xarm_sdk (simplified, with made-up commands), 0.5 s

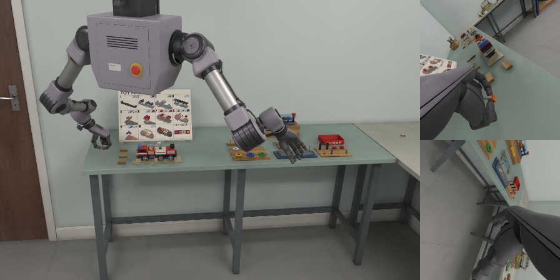R 322 -552 192, -23 -61 -76, 95 2 -30, 96, tips 15 -12 123, 26 105 124, 5 106 125, -16 106 122, -40 102 103. L 323 442 45, -1 1 -100, -50 87 2, 2, tips 15 -33 108, 22 -56 109, 5 -44 70, -11 -40 62, -27 -38 57. Base. Camera -1262 -811 934, 85 35 -39, 39 -92 2
right.set_servo_cartesian([321.7, -551.7, 192.3, -158.4, 35.1, 103.8])
right.set_gripper_position(850)
right.move_thumb(15.0, -12.1, 123.1)
right.move_index(25.9, 105.4, 124.4)
right.move_middle(5.0, 106.3, 125.3)
right.move_ring(-16.1, 106.2, 121.7)
right.move_little(-39.7, 102.0, 103.2)
left.set_servo_cartesian([322.7, 442.3, 45.2, 179.1, -0.2, -150.2])
left.set_gripper_position(16)
left.move_thumb(15.5, -33.0, 107.7)
left.move_index(21.7, -56.1, 109.1)
left.move_middle(5.0, -43.5, 70.4)
left.move_ring(-11.4, -40.1, 62.2)
left.move_little(-27.1, -37.7, 56.5)
base.move(0.0, 0.0, 0.0)

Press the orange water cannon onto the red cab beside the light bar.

right.set_servo_cartesian([321.2, -551.3, 192.1, -158.3, 35.1, 103.9])
right.move_thumb(15.0, -12.0, 123.1)
right.move_ring(-16.1, 106.2, 121.8)
left.set_servo_cartesian([288.0, 448.0, 91.4, 179.6, 0.0, -121.6])
left.set_gripper_position(0)
left.move_thumb(16.4, -39.2, 105.5)
left.move_index(21.7, -49.0, 106.0)
left.move_middle(5.0, -43.6, 64.6)
left.move_ring(-11.5, -41.3, 56.5)
left.move_little(-27.1, -38.7, 52.8)
